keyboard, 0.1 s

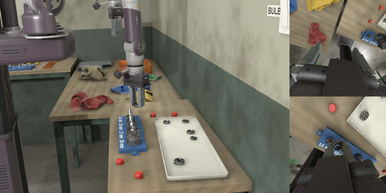R -44 386 1237, 0 100 0, 78 0 -62, 30. L -134 141 1511, 0 100 1, 27 0 -96, 94. Base. Camera 473, -1 28 96, 100 4 0

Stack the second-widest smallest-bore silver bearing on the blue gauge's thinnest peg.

R> a11 f1 w4 x12
